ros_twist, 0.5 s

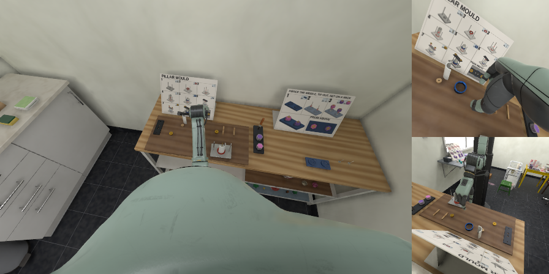R 692 -77 174, 5 8 -100, 91 -41 1, 34, tips 19 19 148, 20 93 150, 8 52 90, -14 48 80. Camera 97 -12 943, 51 -10 -86, -19 -98 0

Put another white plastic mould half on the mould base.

twist: {linear: {x: 0.109, y: 0.082, z: -0.013}, angular: {x: -0.09, y: 0.03, z: 0.56}}
gripper: {position: 0.035}
thumb: {thumb_x: 0.000, thumb_y: 0.000, thumb_z: 0.000}
index: {index_x: 0.000, index_y: 0.000, index_z: 0.000}
middle: {middle_x: 0.000, middle_y: 0.000, middle_z: 0.000}
ring: {ring_x: 0.000, ring_y: 0.000, ring_z: 0.000}
